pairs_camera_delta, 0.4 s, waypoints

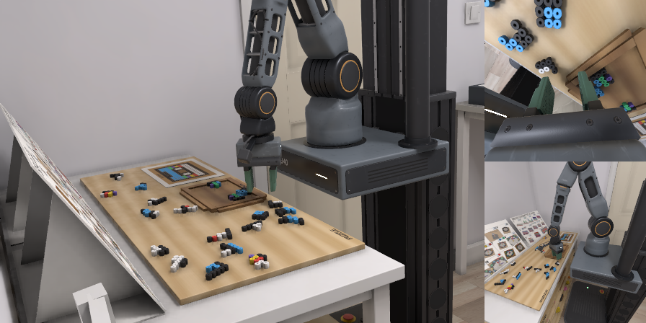R 44 52 1247, 8 96 26, -99 4 15, 41. Base. Camera 1208, -8 -96 -25

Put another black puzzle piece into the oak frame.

position x=+28 y=+18 z=-19 rotation rx=-1.4 ry=-12.8 rz=-3.8 | base forward=+0 left=+0 turn_left=+0.0
